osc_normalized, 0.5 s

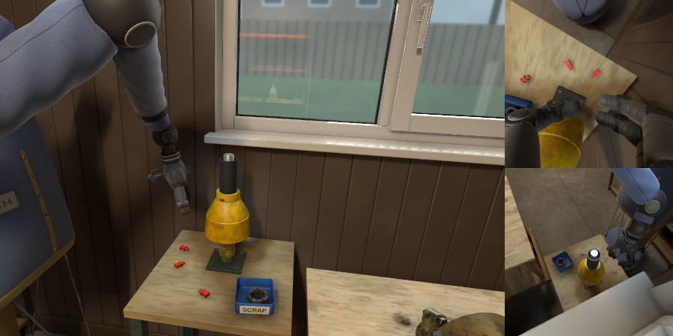R 494 270 879, 19 9 -98, -35 94 2, 23, tips 0 -24 158, 15 22 160, -15 22 160. Base. Camera 768 -661 1340, -5 95 -31, 100 7 4

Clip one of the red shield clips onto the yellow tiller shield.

[-0.146, 0.051, -0.330, -0.079, 0.092, -0.212, 0.69, 0.000, 0.000, 0.000, 0.000, 0.000, 0.000, 0.000, 0.000, 0.000, 0.000, 0.000, 0.000]
